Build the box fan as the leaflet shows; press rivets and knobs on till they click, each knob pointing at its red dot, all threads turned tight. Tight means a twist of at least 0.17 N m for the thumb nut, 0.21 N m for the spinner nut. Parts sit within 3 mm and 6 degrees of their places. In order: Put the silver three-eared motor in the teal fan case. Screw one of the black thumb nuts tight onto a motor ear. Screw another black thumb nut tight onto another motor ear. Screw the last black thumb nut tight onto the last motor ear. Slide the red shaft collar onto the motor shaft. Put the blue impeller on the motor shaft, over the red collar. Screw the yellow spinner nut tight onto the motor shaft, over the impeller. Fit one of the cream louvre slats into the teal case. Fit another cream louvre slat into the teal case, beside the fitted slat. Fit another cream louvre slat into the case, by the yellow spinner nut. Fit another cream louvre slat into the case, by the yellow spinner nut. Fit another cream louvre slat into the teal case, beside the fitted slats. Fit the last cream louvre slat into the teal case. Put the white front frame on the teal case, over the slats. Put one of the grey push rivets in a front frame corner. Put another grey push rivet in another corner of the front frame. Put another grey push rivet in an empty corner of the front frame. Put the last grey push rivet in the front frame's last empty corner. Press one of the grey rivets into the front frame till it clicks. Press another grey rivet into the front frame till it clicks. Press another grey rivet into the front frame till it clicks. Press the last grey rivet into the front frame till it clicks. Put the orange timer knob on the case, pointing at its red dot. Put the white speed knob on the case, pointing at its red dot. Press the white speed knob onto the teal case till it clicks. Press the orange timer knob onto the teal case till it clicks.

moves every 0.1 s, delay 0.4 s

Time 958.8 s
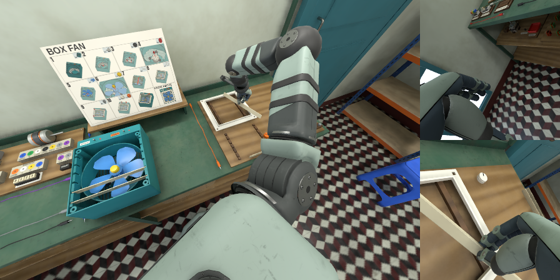C557 R539635394488599490576516564000t512535603i520542605m505544604r492536547e551541338 L377617149500600500600500507080t513510603i518411604m503411605r489410602e407519187 E457557

R461490461501485500500e481487494
R459490464501485500500e476488495
R458490467501484499500
R456490470501484499500
R454490472501484499500
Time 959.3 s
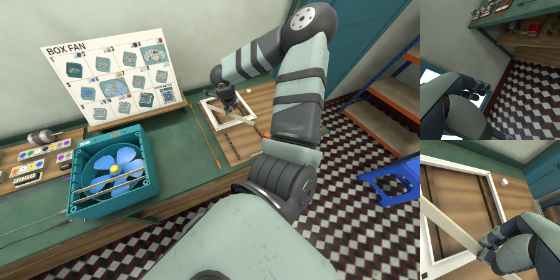C557 R520629371493599489556513582000t512535603i520542605m505544604r492536547e548530333 L377617149500600500600500507080t513510603i518411604m503411605r489410602e407519187 E457557

R453490473501484500500
R454490473501483500500
R454490474501484500500e470494486
R454489474501484500500e471496486
R454489474501484500500
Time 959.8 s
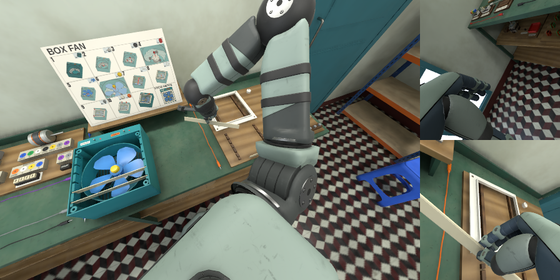C557 R496624354498600491529510595000t512535603i520542605m505544604r492536547e530523328 L377617149500600500600500507080t513510603i518411604m503411605r489410602e408520187 E457557

R454490474502484501500t510541466i491472481
R455490474502484501500
R457490475501484501500
R464491479501486501500
R473493485501490501500
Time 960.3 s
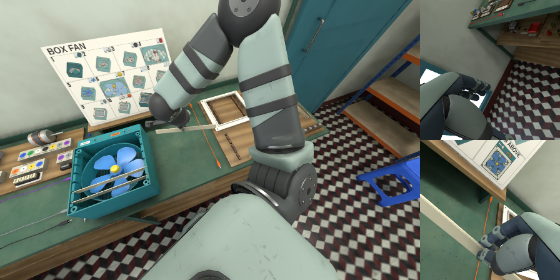C557 R470618340501600493499507600000t512535603i520542605m505544604r492536547e513519319 L377617149500600500600500507080t513510603i518411604m503411605r489410602e408519187 E457557

R485496492500494500500
R495498497500498500500
hold
R502499500500500501500
hold
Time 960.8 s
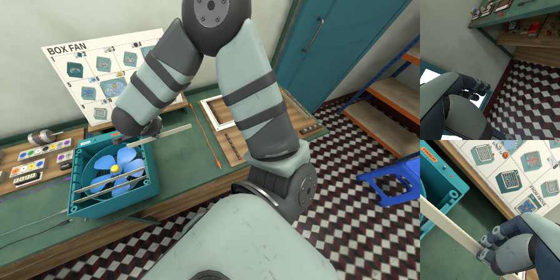C557 R449614328501600496473504596000t512535603i520542605m505544604r492536547e502518310 L377617150500600500600500507080t513510603i518411604m503411605r489410602e408519187 E457557

hold
hold
hold
R502500502
hold
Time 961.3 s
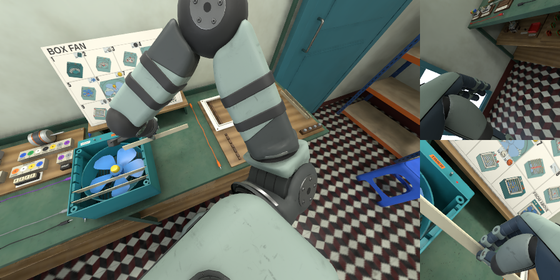C557 R447613327501600496471504596000t512535603i520542605m505544604r492536547e502518310 L377617149500600500600500507080t513510603i518411604m503411605r489410602e408519187 E457557

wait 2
B499504497
B498513488
B497525477
B495537467
B494546460
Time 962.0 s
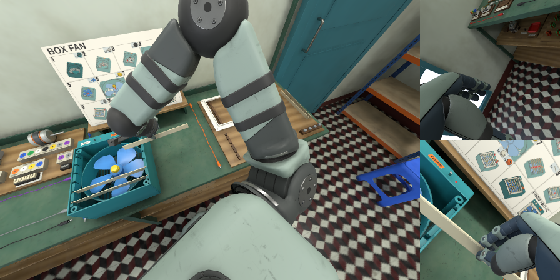C557 R447613328501600496471504596000t512535603i520542605m505544604r492536547e502518310 L377617149500600500600500507080t513510603i518411604m503411605r489410602e408519187 E457557

R499499496 B494551455
B494551454
Ri491472480m498477484 B494548457
B495541462
B496532470
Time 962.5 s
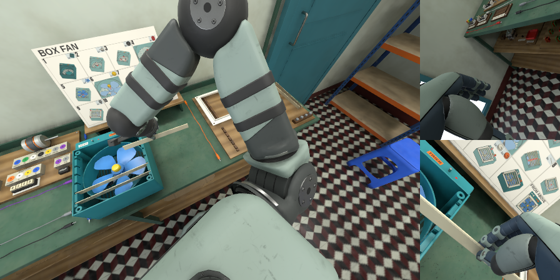C557 R447613327501600496471504596000t512535603i520542605m505544604r492536547e501518309 L377617149500600500600500507080t513510603i518411604m503411605r489410602e407519186 E457557

B497521481
hold
hold
hold
hold
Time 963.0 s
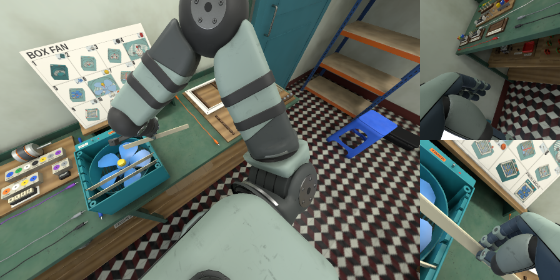C557 R448614328501600496471504596000t512535603i520542605m505544604r492536547e503518311 L378618150500600501600500507080t513510603i518411604m503411605r489410602e409519188 E457557

hold
hold
hold
hold
Rt510541467i491471479m498477483
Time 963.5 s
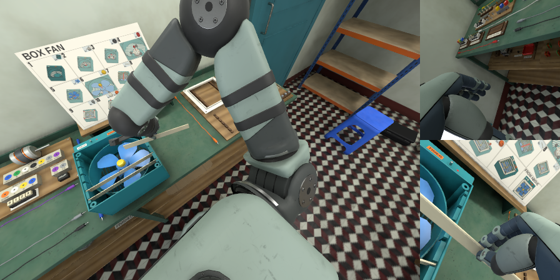C557 R447614327501600496471504596000t512535603i520542605m505544605r492536547e501518309 L377617149500600500600500507080t513510603i518411604m503411605r489410602e407519186 E457557

hold
R499499498
R489499491502497501500
R478500484503493501500
R467500478504490501500
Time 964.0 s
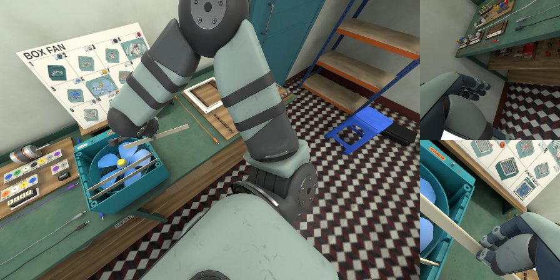C557 R447613328501600496471504596000t512535603i520542605m505544604r492536547e502518310 L377617150500600500600500507080t513510603i518411604m503411605r489410602e408519187 E457557

R460500473505488502500
R458500471505487503500
R458500471505487503500
R460500472505487503500e477514480
R464501475504488504500e479519491
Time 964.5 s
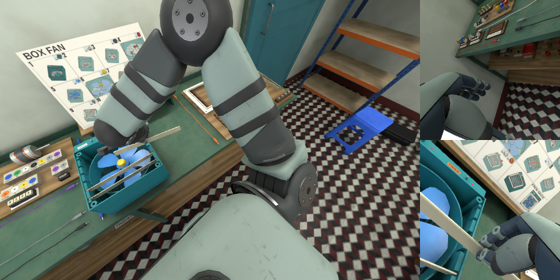C557 R438613322500600500462500593000t512534603i520542605m505544604r492536547e495520305 L377617149500600500600500507080t513510603i518411604m503411605r489410602e408519187 E457557

R476509484502493503500e483522502
R490516493501497501500e486522507
R498512498e492514506
R501504500500499501500
hold
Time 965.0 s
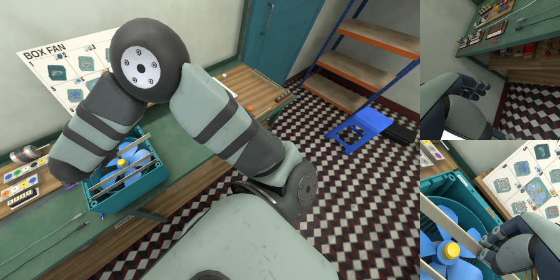C557 R415614307494599509442489581000t512534603i520542605m505544604r492536547e483526294 L378617150500600500600500507080t513510603i518411604m503411605r489410602e408519187 E457557

hold
R501500499500504504500e497506501
R500502499501507507500e494512504
R500503499501507508500
R501503499501506507500
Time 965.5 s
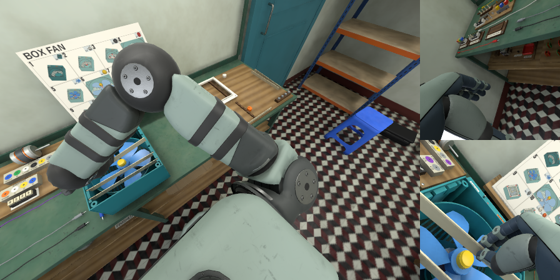C557 R412619305493599509439488578000t512534603i520542605m505544604r492536547e479532297 L378617150500600500600500507080t513510603i518411604m503411605r489410602e408519187 E457557

R502504500501503504500
R502506500500501502500
R503505502
R505504503500500499500
R504505502502500498500
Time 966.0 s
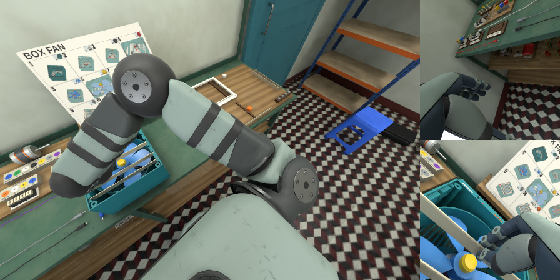C557 R411620305483598512449481584000t512534603i520542605m505544604r492536547e477536297 L378617150500600500600500507080t513510603i518411604m503411605r489410602e408519187 E457557

R502507500502500498500
R501509499502500498500
R501511499e493513500
R501510500t510541468i490470478e494515504
R501508500500500500500e496512504
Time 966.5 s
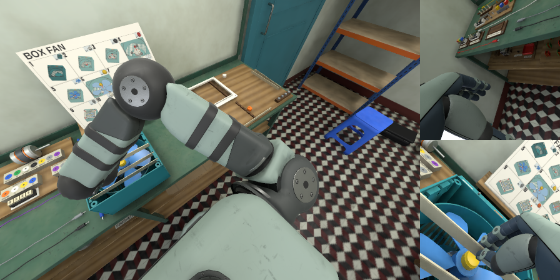C557 R412623305483598513449480584000t513534603i520542605m505544604r492536547e476538297 L378617150500600500600500507080t513510603i518411604m503411605r489410602e408519187 E457557

R501504500e498507502
Re499503500
hold
hold
Rt507534478i492477485m499482488
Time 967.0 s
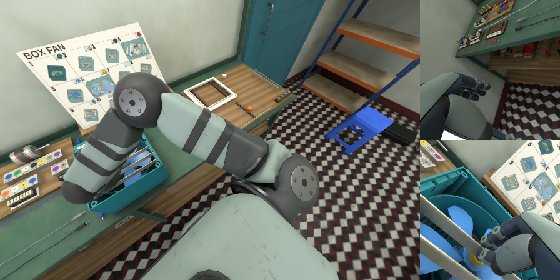C557 R411629305485598514449480584000t513534603i520542605m505544604r492536547e473543297 L378617150500600500600500507080t513510603i518411604m503411605r489410602e408519187 E457557

Rt502513495i497491496m499493497
Rt500499500i500501500m501500500
Rm500501500
Ri500501500
R502499500t501500499m500501499
R502491500t501498499i500502499m500502499
